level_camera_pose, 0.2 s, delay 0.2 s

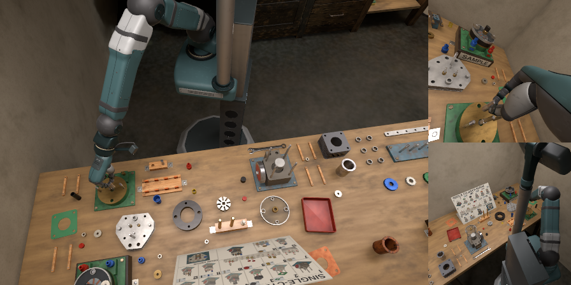R -380 863 325, -3 100 -6, -52 -6 -85, 0, tips 15 34 125, 16 55 126, 6 44 64. Base. Camera 1014, -1 87 49, 100 1 0
R405716331497600494448494415000t500500500i500500500m500500500 B500500500

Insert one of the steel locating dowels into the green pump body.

R399715325496600494448493415000t501510497i501490497m500501499
